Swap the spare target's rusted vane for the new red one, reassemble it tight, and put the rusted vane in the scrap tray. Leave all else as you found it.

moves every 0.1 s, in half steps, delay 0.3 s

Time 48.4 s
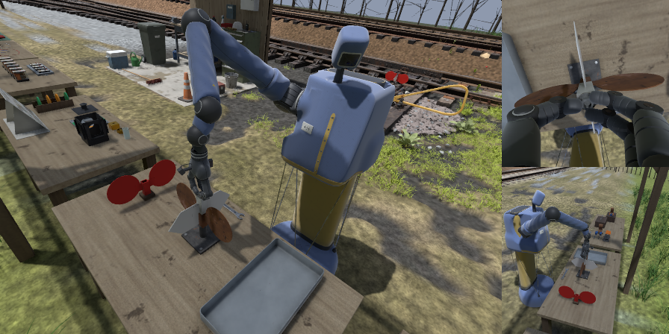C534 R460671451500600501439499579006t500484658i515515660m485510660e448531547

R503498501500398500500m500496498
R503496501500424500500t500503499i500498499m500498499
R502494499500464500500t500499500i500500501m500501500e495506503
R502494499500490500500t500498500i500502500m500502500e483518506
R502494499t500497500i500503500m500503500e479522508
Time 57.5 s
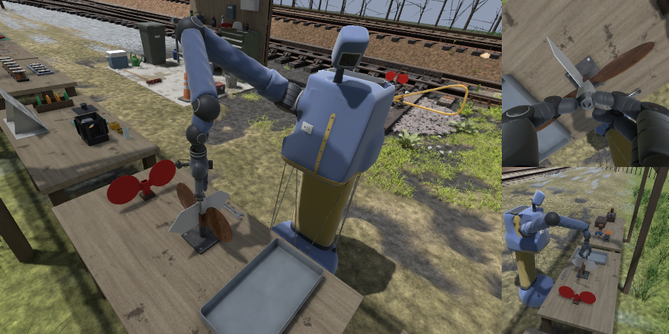C534 R459670451500600500500500600022t500477658i515521660m485522660e442539550

R503496501500600500500
R503498501500600500500e484526504
R501498502500598500500
R502498504500598500500
R504498503500598500500e487524504
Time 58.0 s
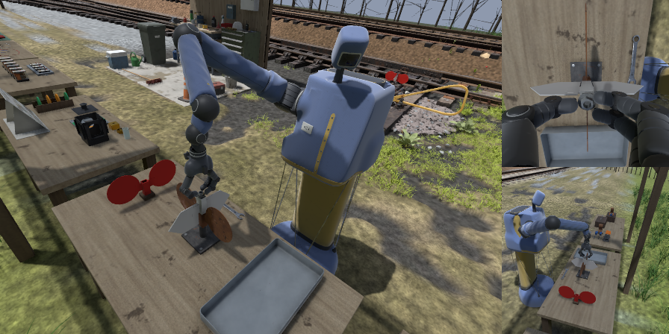C534 R459670451500600500580500560022t500477658i515521660m485522660e437546552

R504498503500598500500
R505496502500598500500e489522501
R504498503500598500500
R504496503500598500500e490522503
R505498502500596500500
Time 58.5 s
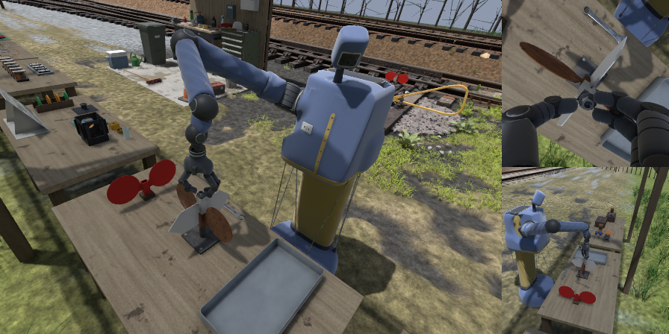C534 R458670451500600500597500474022t500477658i515521660m485522660e434551553

R505496502500596500500e491520500
R505498502500598500500
R504498500500598500500e489522501
R506498499500598500500
R506496499500598500500e493518499
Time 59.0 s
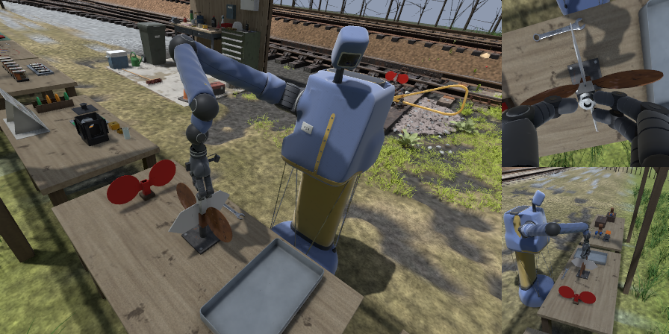C534 R459670452500600500540500409022t500477658i515521660m485522660e432556553

R506498499500592500500t500503500i500497500m500496500
R504500500500562500500t500505500i500495500m500495500e498504501
R504502500m500495500
Rt500504500i500495500m500495500e503492501
R503500501t500503500i500495500m500495500
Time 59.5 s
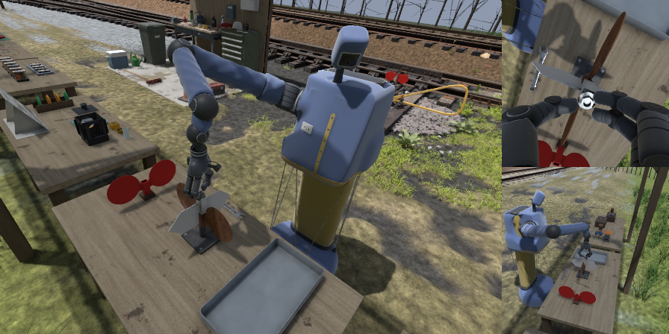C534 R459670452500600501455501411021t500477658i515521660m485521660e430561553

Rt500503500i500495500m500495500
Rt500500501i500501500m500495500
Rt500498500i500501500m500495500
Rm500494500
R503498501500496500500t500501499i500498499m500499499
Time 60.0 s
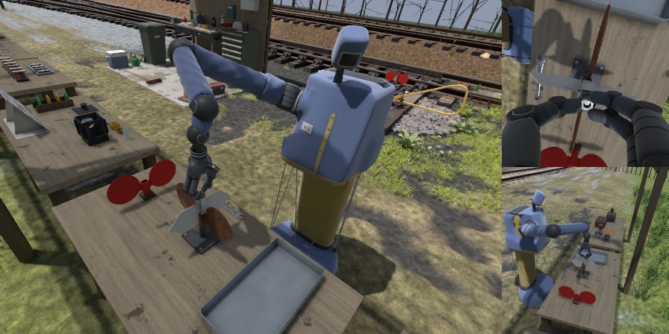C534 R459671452500600501445501416009t500483659i515515660m485514660e430559553

R503498501500464500500t500504499i500497499m500498498
R503496501500428500500t500506497i500495498m500497497e504490500
R503496501498406501500t500507497i500494497m500496497
R503496501498402501500e507484501
R503496501501402502500i500493497
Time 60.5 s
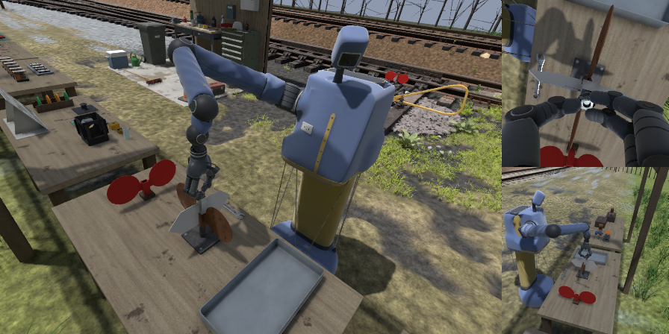C534 R459671452500600501454501411008t500482658i515516660m485510660e430559553

R502496499501402502500m500495498e509482496
R502496499500402500500
R502496499500402500500e508484498
R502498499501402502500
R502498499501404502500e511482495
